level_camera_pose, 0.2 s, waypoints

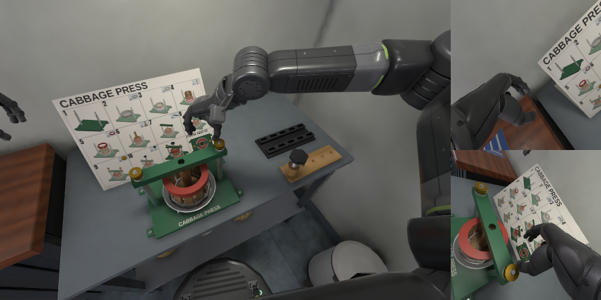R -52 373 352, 0 100 1, -91 0 42, 56, tips 13 19 124, 24 90 126, 6 90 125, -10 41 66, -21 39 60. L -515 318 322, 1 100 0, 23 0 -97, 45, tips 16 -17 125, 24 -77 126, 7 -77 126, -10 -40 66, -22 -39 59. Base. Head -9 49. Camera 574, 1 78 62, 100 -1 0
R487593338500600501409500542056t500500500i500500500m500500500r500500500l500500500 L371579331501600500523500403045t500500500i500500500m500500500r500500500l500500500 B500500500 E500500

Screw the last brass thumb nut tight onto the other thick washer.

R490594336500600500409500542072t494483499m500501500 L371579331500600500523500403045
